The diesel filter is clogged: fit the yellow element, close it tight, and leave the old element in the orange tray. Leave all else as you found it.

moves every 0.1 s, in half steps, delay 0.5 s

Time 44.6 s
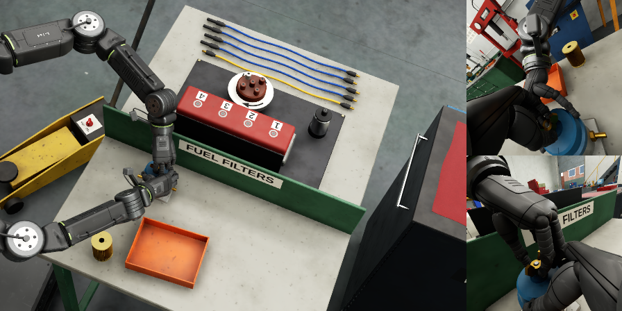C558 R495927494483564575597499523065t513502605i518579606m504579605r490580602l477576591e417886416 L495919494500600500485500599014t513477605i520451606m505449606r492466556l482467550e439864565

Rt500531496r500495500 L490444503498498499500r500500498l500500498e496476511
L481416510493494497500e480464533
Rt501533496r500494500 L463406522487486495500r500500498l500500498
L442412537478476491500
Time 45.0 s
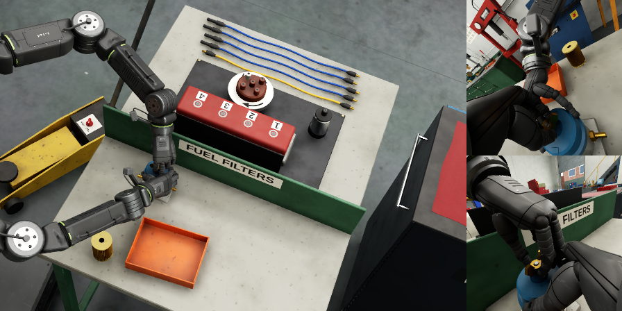C558 R495927494483564575597499523065t513502605i519579605m504579605r490581602l477576591e417886416 L495919494500600500485500599012t513475604i520450605m506450605r492466553l482467548e439864565

L427432548472468489500t500491498m500505498r500500498l500499498
L416452553468464487500t500490498i499505499r500499498
L411476555467464487500t500489497i499505498m500506497
L409498554467464487500l500499499
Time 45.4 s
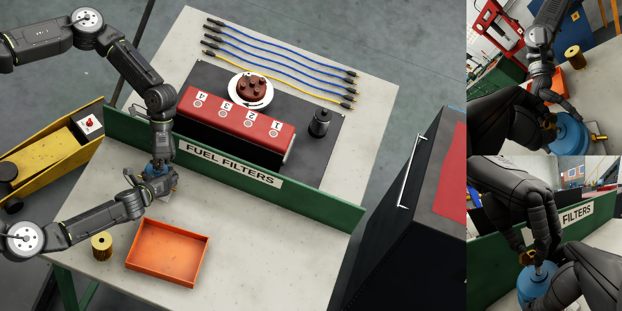C558 R495927494483564575597499523065t513501605i518579605m504579605r490580602l477576591e417886416 L494911495501600498484502599012t513475604i520450605m505451605r492466551l482467546e436859570

L409524554467464487500r500499499
L410546552467464487500
L416560548468466487500
L427566542474472490500
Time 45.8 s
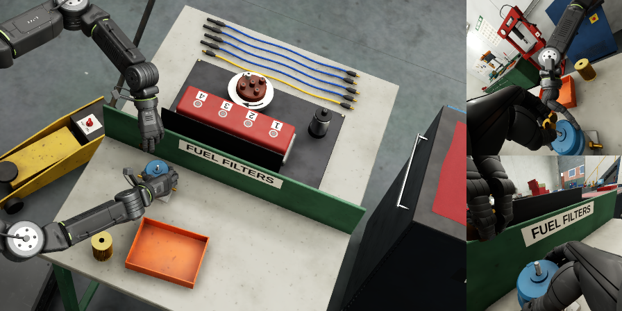C558 R495927494483564575597499523065t513502605i518579605m504579605r490580602l477576591e417886416 L482900503510598483466519592011t513474604i519451605m505451605r492465548l482466543e420857586

L440558532480478492500
L458540518486488497500
L474522505492494499500t500493498i500503499m500504498r499499500
hold
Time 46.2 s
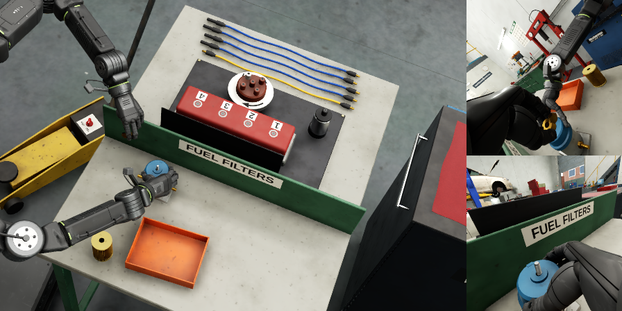C558 R495927494483564575597499523065t513502605i518579605m504579605r490580602l477576591e417886416 L471904511521593471453536581011t512474604i519451605m505451605r492465547l482465543e400858597

L493502495
Lt500492498
hold
hold
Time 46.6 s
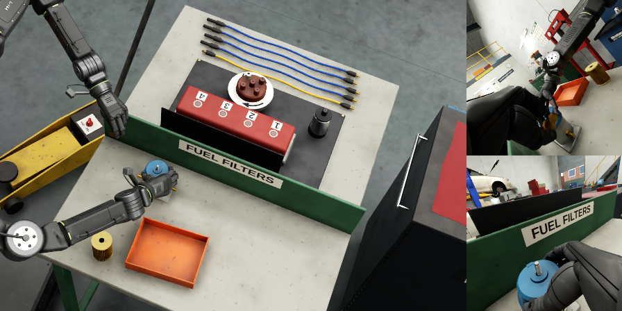C558 R495927494483564575597499523065t513502605i518579605m504579605r490580602l477576591e417886416 L462913516528589463446546570011t512475604i520451605m505451605r492464547l482465543e392857600

hold
R494470500
R494434500t500533496i499479500r501493501
R492394499
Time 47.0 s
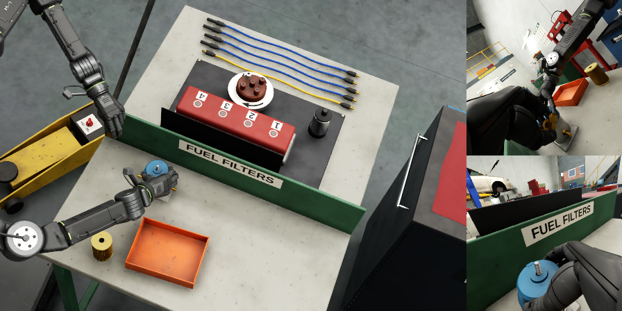C558 R495927494483564575597499523065t513502605i518579605m504579605r490580602l477576591e417886416 L462913516528588463445547569012t512475604i520451605m505451605r491464547l482465543e392857600

R482370497
R451376493t500535495r501494500e510410426 L494498498501500498500
R416398488
R381432485t501536495i500478500m500489499
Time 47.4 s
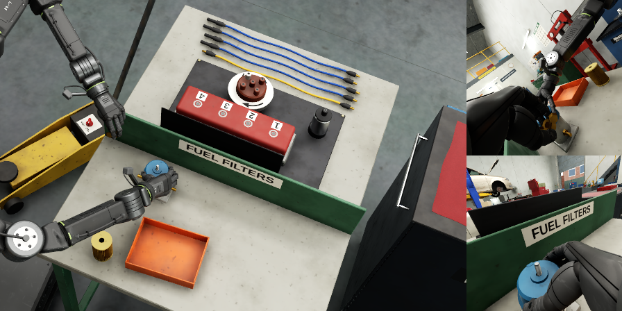C558 R494922494483564575597500523065t513501605i517579606m503579606r490580602l477576591e418885414 L462913516528588463445547569012t512475604i520451605m505451605r491464547l482465543e392857600

R360464483
R356508483502498501500e466482413
R364546484t501538494i500477499r500494501e461538431
R382584487t501539493m501488498e456584448
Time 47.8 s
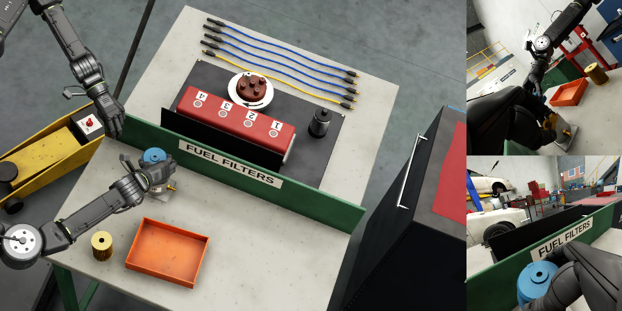C558 R488904493483564575598500522065t512501605i517578606m503579606r490580602l477576591e420871404 L462913516528588463445547570012t512475604i520451605m505451605r491464547l482465543e392858600

R405610490t502540493i500476499e455606467
R421626492e453612483
R434634493501498498500t502539494i500477499m500488499r499494500e451610493
R447634494e454600503
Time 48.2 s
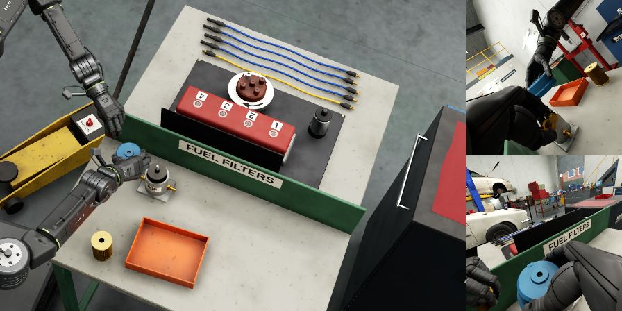C558 R467906491484564575598499522065t512501605i517578606m503579606r491579602l477576591e415866389 L462913516529588463446547570012t512475604i520451605m505451605r491464547l482465543e392857600

R459630494e459588512
R474610496500500500500t503542492i500475499m500487499r500493500e469568518
R484586498t503543491i500475498 L499498497
R492552499
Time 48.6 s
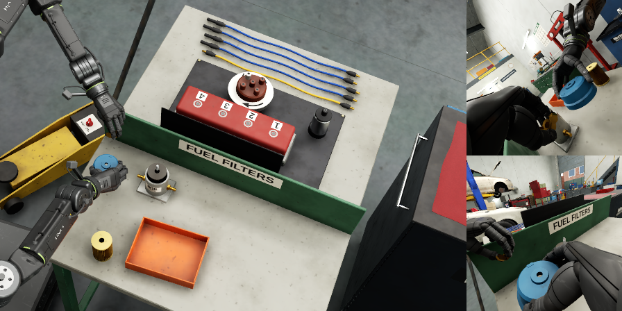C558 R457922490483564575597499522064t512501605i518578606m503579605r490579602l477576591e408883385 L462913516529588463445547570012t512475604i520451605m505451605r491464547l482465543e392858600

Rt502542492
R496510499t502540493i500476499m501488499
Rt502538494i500477499m501489499
Rt502537494i499478499r499493501
